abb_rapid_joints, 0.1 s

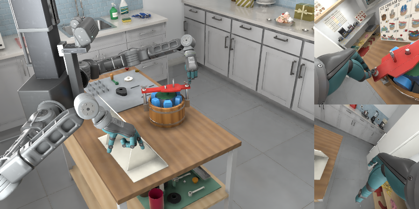R joints 95 96 -59 123 -82 85 -160, 399 -400 345, 0 0 -100, 98 18 0, 72, tips 15 -12 123, 16 105 124, 7 44 75, -10 40 66. L joints 82 47 -59 59 109 -92 -66, 628 337 233, 3 -4 -100, -18 98 -4, 0, tips 17 -38 124, 18 -52 126, 6 -45 63, -10 -43 56. Torso joints 329. Base. Camera 618 -1254 1035, -10 85 -51, 99 8 -6
T_ROB_R: MoveAbsJ [94.5,95.8,-58.7,123.5,-82.4,85.1,-160.0], vmax, fine, tool0;
T_ROB_R: g_MoveTo 71.6;
T_ROB_R: Set_thumb [15.1,-12.2,123.0];
T_ROB_R: Set_index [15.6,105.2,123.6];
T_ROB_R: Set_middle [6.6,43.7,74.6];
T_ROB_R: Set_ring [-10.0,40.4,66.1];
T_ROB_L: MoveAbsJ [81.9,47.0,-59.3,59.3,108.8,-92.1,-65.5], vmax, fine, tool0;
T_ROB_L: g_MoveTo 0.0;
T_ROB_L: Set_thumb [17.2,-38.4,124.1];
T_ROB_L: Set_index [18.4,-52.0,125.6];
T_ROB_L: Set_middle [6.1,-44.8,63.0];
T_ROB_L: Set_ring [-9.8,-43.3,55.9];
Set_torso [328.8];
Set_base [0.0,0.0,0.0];

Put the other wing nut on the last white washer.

T_ROB_R: g_MoveTo 71.4;
T_ROB_R: Set_thumb [14.8,-11.9,122.7];
T_ROB_R: Set_index [15.7,105.4,123.5];
T_ROB_R: Set_middle [6.6,43.8,74.5];
T_ROB_R: Set_ring [-10.0,40.6,65.5];
T_ROB_L: Set_thumb [17.0,-36.3,124.1];
T_ROB_L: Set_index [18.3,-53.1,125.5];
T_ROB_L: Set_ring [-9.8,-43.4,55.9];
